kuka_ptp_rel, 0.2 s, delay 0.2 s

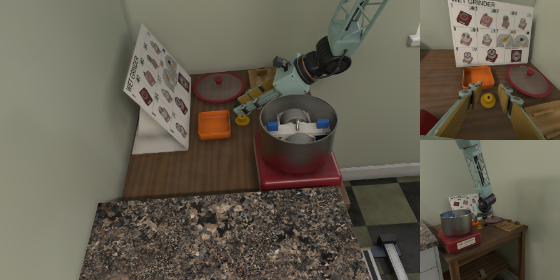R joints -20 65 93 108 41 28, 882 540 79, 23 75 -62, 95 -30 0, 50. Torso joints 242. Camera -89 592 850, 72 6 -69, -1 -100 -10

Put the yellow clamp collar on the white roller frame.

PTP_REL {A1 0.00, A2 1.03, A3 -0.62, A4 0.39, A5 0.11, A6 -0.53}
